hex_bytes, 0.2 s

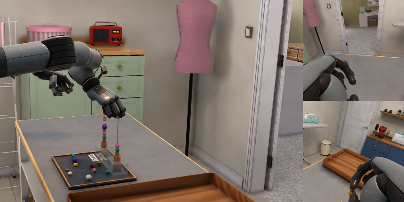R -103 429 1499, 39 92 11, 55 -14 -82, 1, tips 17 32 108, 25 56 110, 6 44 68, -13 41 60. L -353 427 1810, 42 87 -27, -56 1 -83, 10, tips 17 -28 107, 26 -64 109, 6 -44 75, -13 -40 66. Base. Camera 640, 1 23 97, 100 -4 0

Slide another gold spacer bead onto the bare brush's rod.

7CE7E9882800800800FFB800800800800800800800800800800800800800800800800800800E5E800800800800800800800800800800800800800800800
